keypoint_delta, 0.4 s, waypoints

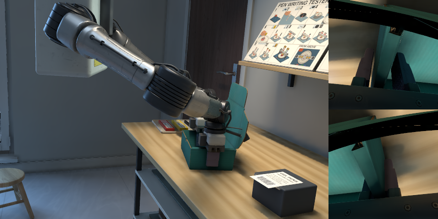R 181 392 1072, 0 100 0, 7 0 -100, 9. L 165 390 1284, 0 100 -2, 7 -2 -100, 32. Base. Camera 422, 1 21 98, 100 -6 0

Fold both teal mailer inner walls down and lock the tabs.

R500499499501501494499501511 L500502505498501536502499472 B500500500
